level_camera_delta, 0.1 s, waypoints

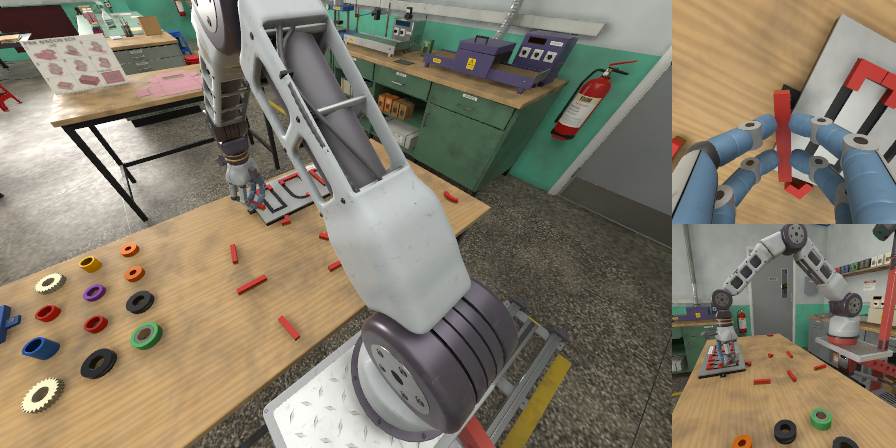R -267 508 569, 0 100 -1, 46 0 89, 8, tips 18 -12 146, 18 12 146, -18 12 146, -18 -12 147. Base. Head -36 47. Camera 574, 0 74 68, 100 0 0

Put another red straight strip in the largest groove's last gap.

R572500586501458500492t500510496i500486494m500483493r500517493 B500500500 E501500
